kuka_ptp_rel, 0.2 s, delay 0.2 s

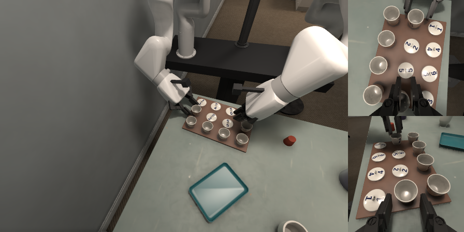R joints -1 18 0 131 85 54 -142, 545 -187 35, 26 80 -54, 95 -31 0, 49. L joints 20 23 7 106 33 42 -85, 572 6 85, 2 -47 -88, -100 -4 0, 16. Camera 943 -96 560, -52 -22 -82, -29 95 -7

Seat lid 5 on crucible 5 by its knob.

R: GRIP(33.0)
